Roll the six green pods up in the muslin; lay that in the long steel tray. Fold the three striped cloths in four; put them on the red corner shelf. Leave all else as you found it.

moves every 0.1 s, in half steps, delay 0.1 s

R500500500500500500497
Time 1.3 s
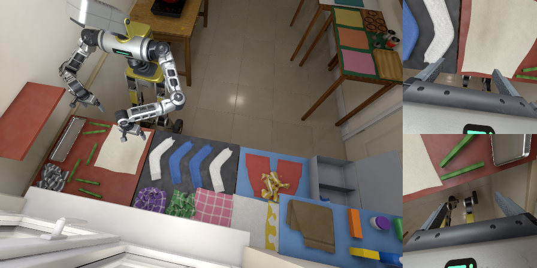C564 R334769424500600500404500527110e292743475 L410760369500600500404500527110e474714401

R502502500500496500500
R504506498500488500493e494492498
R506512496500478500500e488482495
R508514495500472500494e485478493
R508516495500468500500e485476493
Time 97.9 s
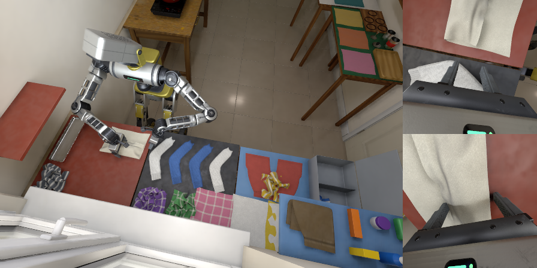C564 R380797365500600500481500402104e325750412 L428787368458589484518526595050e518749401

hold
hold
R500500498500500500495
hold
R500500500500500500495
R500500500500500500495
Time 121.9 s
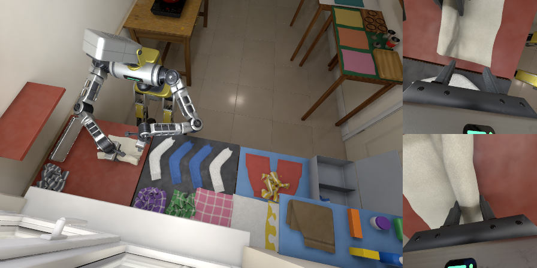C564 R377797350500600500482500402040e332746407 L415780363469595498519508598064e497752385

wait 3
R500496500488500503500 L496500494504500500503
R500492500476500504500 L491500489510500497500
R500492500472500504500 L489500487512500497500
R500492500472500506500 L487498487512500499500
R500490502470500506500 L489498487512500497500
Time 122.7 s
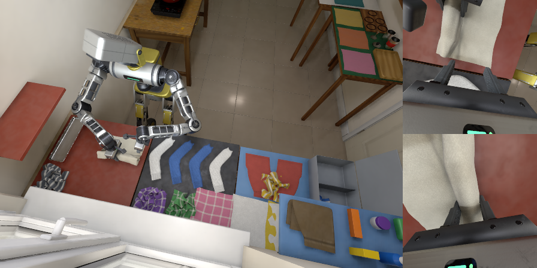C564 R377796350497599485482485403040e328747409 L413780361470595504519502598067e493751384

R500490504470500504500 L489498489512500497500
R500492504472500504500 L487498489512500497500
R500492502472500506500 L489498487512500497500
R502492502472500506500 L489500487510500499500
R502492504472500506500 L489498489510500499500
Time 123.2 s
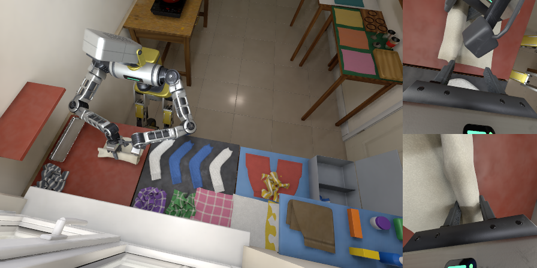C564 R377794351492591458484458411040e321749413 L410779358472595515519490598067e486750380

R500492504470500506500e487504511 L489498489512500497500
R500494504470500506500e489506511 L487498487512500497500
R500494506472500504500 L487498487512500497500
R500494506472500504500 L489498487510500497500
R500494506470500506500 L489498489512498499500
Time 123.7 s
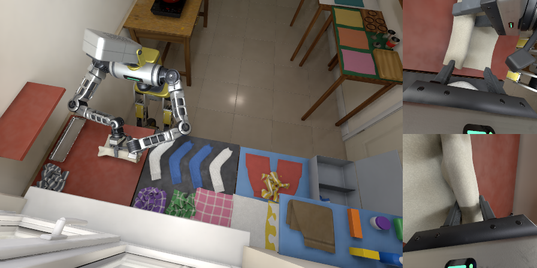C564 R377792352487575435486434426040e318752417 L407779354474593526519478596067e479749378

R502496506472500506500 L489498487512498499500
R502494506472500506500 L487498487510500497500
R500494506470500506500 L487498489512500497500e475480490
R500496506470500506500 L489496487512500497500e477474490
R500496506474500504500 L491496487510500497500e475478492
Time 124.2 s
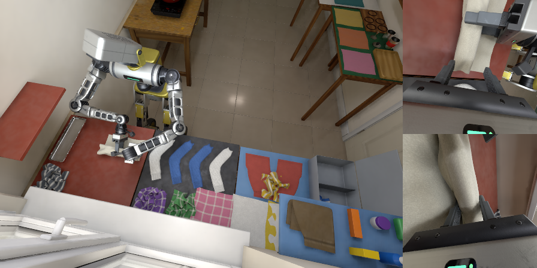C564 R378790354484554417491416447040e317756420 L403779351476590537518467593067e471745375

R500498504484500503500 L493498492506500500500
R500498502
hold
R502500500500500500505
hold
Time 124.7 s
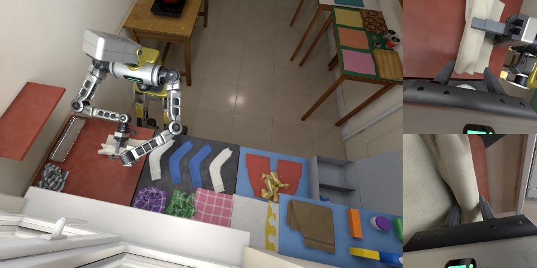C564 R378790355483542411493409458039e318758421 L402778349476588541518462591067e468742374

R500500500
hold
hold
hold
hold
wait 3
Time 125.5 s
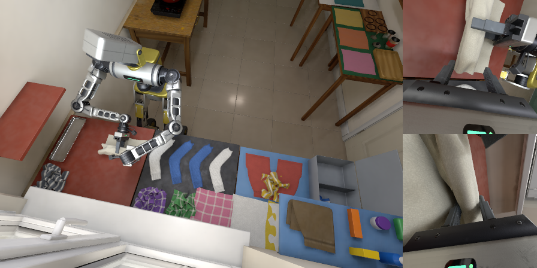C564 R378790355483542411493409458039e318758421 L402778349476588541518463591067e468742374

hold
hold
hold
hold
hold
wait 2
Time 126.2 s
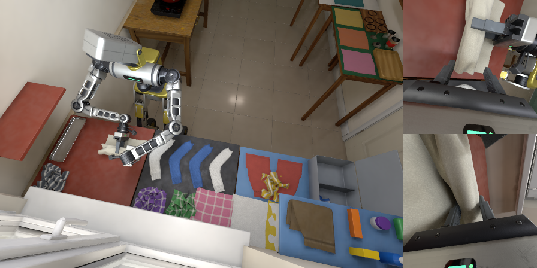C564 R378790355483543411493409458039e318758421 L402778349476588541518463591067e468742374

hold
hold
hold
hold
hold
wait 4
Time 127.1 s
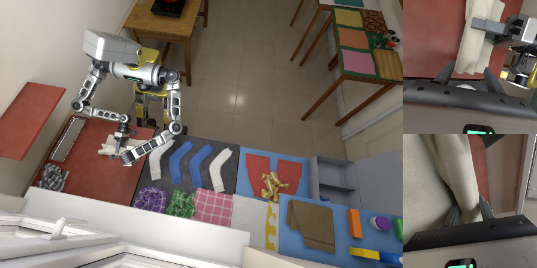C564 R378790355483543411493409458039e318758421 L402778349476588541518463591067e468742374

hold
hold
hold
hold
hold
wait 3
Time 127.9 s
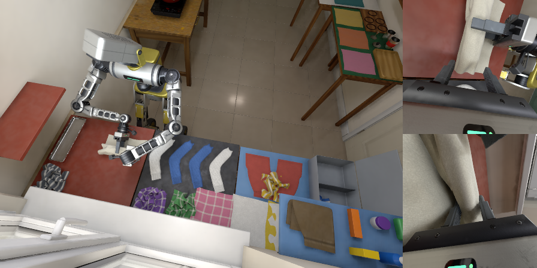C564 R378790355483543411493409458038e318758421 L402778349476588541518463591067e468742374

hold
hold
hold
hold
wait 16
L484504505
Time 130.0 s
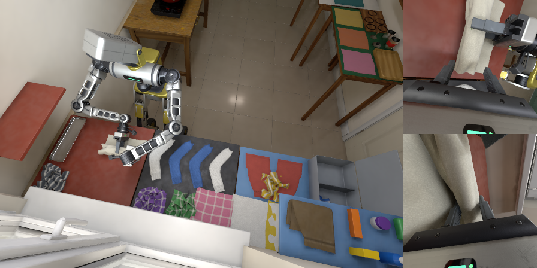C564 R378790355483542411493409458038e318758421 L402778349476588541518463591067e468742374

L469510510500500500503
L453516516
L447520518
L455522517
L471526516
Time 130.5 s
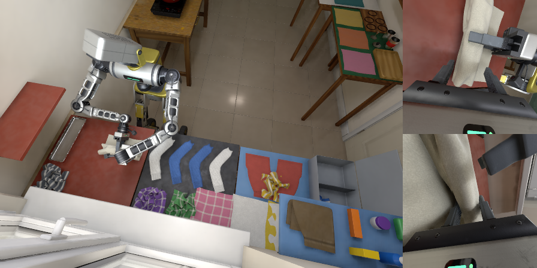C564 R378790355483542411493409458038e318758421 L393781352477588541518462591070e461744375

L487528515
L495530512
R500498500500500500505 L499528510
L499526512
L499522510
